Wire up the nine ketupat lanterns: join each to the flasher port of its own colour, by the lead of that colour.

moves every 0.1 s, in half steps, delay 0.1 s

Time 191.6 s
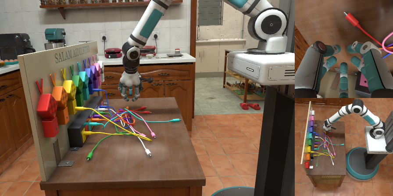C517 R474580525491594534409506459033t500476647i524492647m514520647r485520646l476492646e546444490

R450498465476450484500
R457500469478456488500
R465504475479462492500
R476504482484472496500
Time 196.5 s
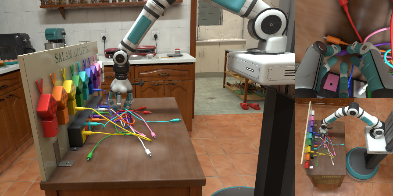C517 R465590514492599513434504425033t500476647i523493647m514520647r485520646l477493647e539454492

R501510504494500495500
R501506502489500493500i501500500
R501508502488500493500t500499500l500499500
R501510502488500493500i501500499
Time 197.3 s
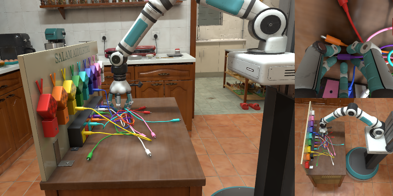C517 R464593515498600504434501425033t500476647i522492645m514520647r485520646l477492646e537459495

hold
Rt500503500i500501501m498497500r502498500l499500500
R504502499t500505500i498501501m497496500r503497500
Rt500505500m497496500r503496500
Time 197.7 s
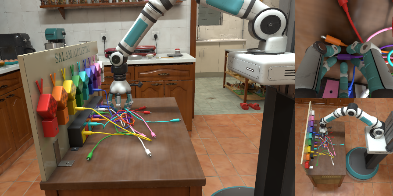C517 R464593515498600504434501425030t500477647i522492646m513519647r486519646l476493647e537459495

R502502501t500505500i497501501m497495500r503496500
R501502504t500505500i497502501m500500499r503496500
R499502504t500505500i496502500r503496500
R499500504t500505500i501500500r503496500
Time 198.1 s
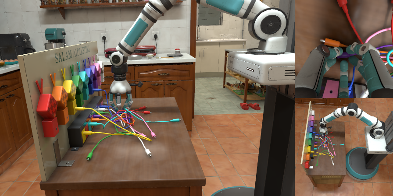C517 R465592515498600504434502425020t500483647i521493647m511516647r490515647l475492647e537459495

R499496504t500499500m501501500r503496500
R501490502t500498500r503496500
R501484498r503495500
R505480494r503495500
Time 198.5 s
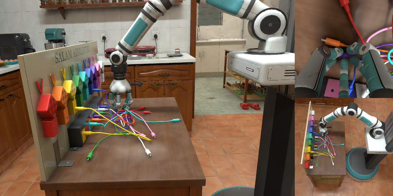C517 R464591516498600504434501425018t500484647i522493647m513517646r493511647l475492647e538459496

R508482491r503495500
R510484491r504494502
R512484490r504494501
R515482489t500502499i498500499m500499499l501500499
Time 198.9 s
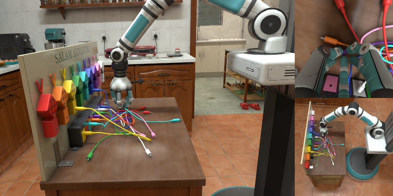C517 R466588514498600504434501425015t500483647i522493647m513517646r495506650l475492647e539455494

R520480490t500505497i493502497m497495497r505494493l506502497
R519482492t500503500i497501500m499498501r501499500l502501500
R510488497t500503501i497501501m498498501l503501501
Rt500503501i498501501
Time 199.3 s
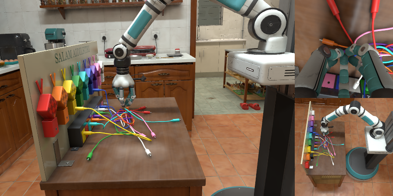C517 R469584512498600504434501425007t500486646i518494646m511515646r499502648l478493645e542451493

Rt500505500i496501500m497497500l503501500
Rt500505500i495502500m497496500l505501500
Rt500505500i496501500l505501500
Rt500506499i495501500m497496500l504501500
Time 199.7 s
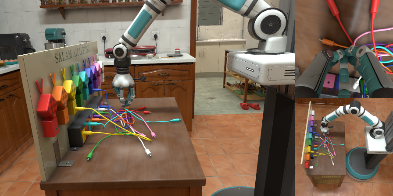C517 R469584512498600504434501425003t500490648i514495647m509513647r499503649l481494647e542450493

Rt500502499i497501500r499501501l507502500
R498494501t500494498i501500499m500500499r491511499l502501500
R492488502501500502500t500490499i505498500m502503499r491512498l498500500
R484484503503500503500t500488499i508497499m505506499r490514497l493498499
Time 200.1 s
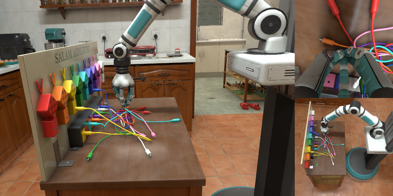C517 R468584512498600504434501425006t500488647i513496647m509512647r496505649l486495647e542450493

R475482506t500489500i509497500m506507500r491512499l492497500
R470486505502500501500l493498500
R473492506502500501500
R480496504502500501500t500499500i502499500m501502500r499502500
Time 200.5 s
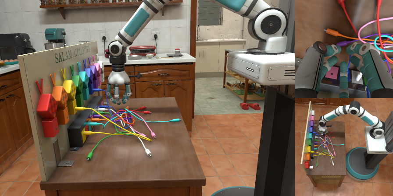C517 R462581513496600506434502425031t500476647i522493646m514519647r486519647l478493646e541451493

R490498503502500501500
R496498501
hold
hold
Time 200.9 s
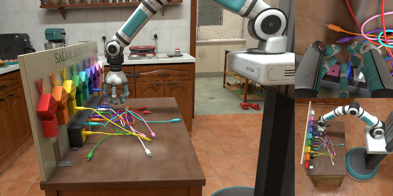C517 R460581513496600507434503425033t500475647i523493646m515520647r486520647l477493646e540453492

R509504501512500498500
R515508502525500494500
R517510501529500493500
R517510501530502495500
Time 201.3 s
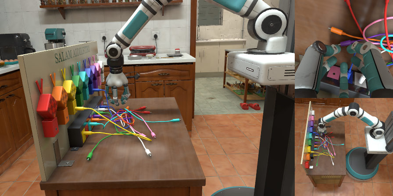C517 R462582514498598519434513426033t500475647i523492646m515520647r486520647l477493646e539453490

R517510501530502495500
R517512501532500495500
R520512502531500493500
R518512503527502494500
